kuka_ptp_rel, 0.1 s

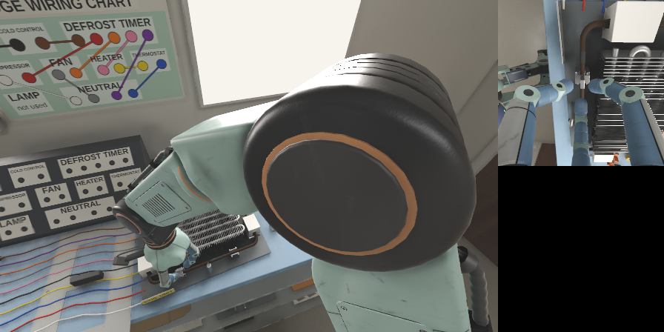R joints -40 17 111 -10 44 72, 323 285 71, 0 0 -100, 91 -42 0, 24, tips 0 -20 146, 17 10 147, -17 10 147. Torso joints 210. Base. Camera 54 185 633, 69 -22 -69, -30 -95 0

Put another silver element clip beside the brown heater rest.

PTP_REL {A1 0.13, A2 0.42, A3 0.19, A4 -0.10, A5 -0.64, A6 0.02}
GRIP(13.5)
